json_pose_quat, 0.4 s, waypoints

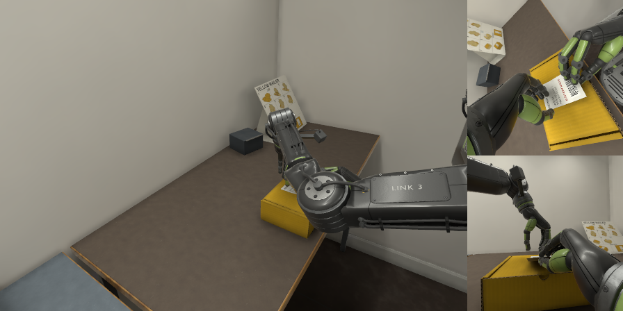R 405 -76 902, 84 36 -41, 54 -46 70, 3, tips 16 41 124, 21 53 125, 4 65 125, -13 68 121, -27 61 109. L 493 -67 911, 0 22 -98, 1 98 22, 30, tips 15 -24 124, 21 -69 125, 4 -70 125, -13 -70 122, -27 -72 109. Base. Camera 288 669 1396, 43 -78 -46, -89 -46 -4
{"right": {"position": [0.405, -0.076, 0.902], "rotation": [0.126, 0.671, 0.503, 0.530], "gripper": 0.003, "thumb": [0.016, 0.041, 0.124], "index": [0.021, 0.053, 0.125], "middle": [0.004, 0.065, 0.125], "ring": [-0.013, 0.068, 0.121], "little": [-0.027, 0.061, 0.109]}, "left": {"position": [0.493, -0.067, 0.911], "rotation": [0.001, -0.003, -0.994, -0.110], "gripper": 0.030, "thumb": [0.015, -0.024, 0.124], "index": [0.021, -0.069, 0.125], "middle": [0.004, -0.070, 0.125], "ring": [-0.013, -0.070, 0.122], "little": [-0.027, -0.072, 0.109]}, "base": [0.000, 0.000, 0.000]}

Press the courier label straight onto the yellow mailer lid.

{"right": {"position": [0.404, -0.075, 0.902], "rotation": [0.127, 0.671, 0.503, 0.530], "gripper": 0.001, "thumb": [0.015, 0.042, 0.123], "index": [0.021, 0.051, 0.125], "middle": [0.004, 0.064, 0.125]}, "left": {"position": [0.492, -0.066, 0.884], "rotation": [-0.002, -0.004, -0.994, -0.108], "thumb": [0.015, -0.025, 0.124]}}
